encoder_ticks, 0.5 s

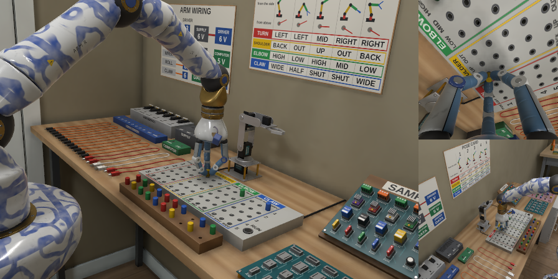R joints -11 47 -5 79 5 54 -116, 609 70 22, 0 0 -100, -50 87 0, 7, tips 0 -10 146, 11 6 146, -9 6 146. Torso joints 502. Base. Camera -33 -687 415, 62 73 -29, 78 -63 7
1927,2586,1987,2949,2102,2659,732,7,0,-10,146,11,6,146,-9,6,146,502,0,0,2048

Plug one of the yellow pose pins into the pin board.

1928,2592,1988,2950,2102,2652,732,9,0,-11,146,12,8,146,-11,7,146,502,0,0,2048
